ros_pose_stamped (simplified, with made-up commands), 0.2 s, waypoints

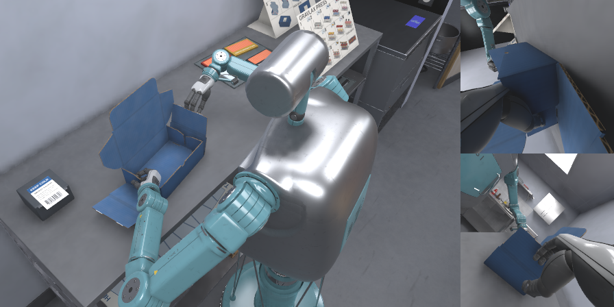R 507 -178 119, 2 55 -84, -1 84 55, 45, tips 15 16 124, 21 77 126, 4 77 125. L 515 146 42, 86 4 -50, -7 100 -4, 0, tips 11 -38 125, 19 -50 125, 4 -52 124. Base. Camera -160 666 1040, 35 -58 -73, -85 -53 2
right_pose: {position: {x: 0.5069, y: -0.1779, z: 0.1187}, orientation: {x: -0.003, y: 0.959, z: 0.284, w: 0.009}}
right_gripper: {position: 0.0454}
right_thumb: {thumb_x: 0.0152, thumb_y: 0.0163, thumb_z: 0.1243}
right_index: {index_x: 0.0210, index_y: 0.0766, index_z: 0.1255}
right_middle: {middle_x: 0.0039, middle_y: 0.0769, middle_z: 0.1250}
left_pose: {position: {x: 0.5153, y: 0.1463, z: 0.0422}, orientation: {x: -0.041, y: 0.866, z: -0.001, w: 0.498}}
left_gripper: {position: 0.0000}
left_thumb: {thumb_x: 0.0114, thumb_y: -0.0384, thumb_z: 0.1245}
left_index: {index_x: 0.0187, index_y: -0.0503, index_z: 0.1253}
left_middle: {middle_x: 0.0039, middle_y: -0.0522, middle_z: 0.1242}
base: {forward: 0.0000, left: 0.0000, turn_left: 0.000}

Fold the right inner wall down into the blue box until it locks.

right_pose: {position: {x: 0.5059, y: -0.1410, z: 0.1237}, orientation: {x: -0.011, y: 0.959, z: 0.281, w: 0.038}}
right_gripper: {position: 0.0453}
right_thumb: {thumb_x: 0.0151, thumb_y: 0.0166, thumb_z: 0.1243}
right_index: {index_x: 0.0210, index_y: 0.0767, index_z: 0.1256}
right_middle: {middle_x: 0.0039, middle_y: 0.0770, middle_z: 0.1250}
left_pose: {position: {x: 0.5148, y: 0.1478, z: 0.0344}, orientation: {x: -0.040, y: 0.857, z: 0.001, w: 0.514}}
left_thumb: {thumb_x: 0.0174, thumb_y: -0.0592, thumb_z: 0.1166}
left_index: {index_x: 0.0194, index_y: -0.0371, index_z: 0.1195}
left_middle: {middle_x: 0.0043, middle_y: -0.0485, middle_z: 0.1222}
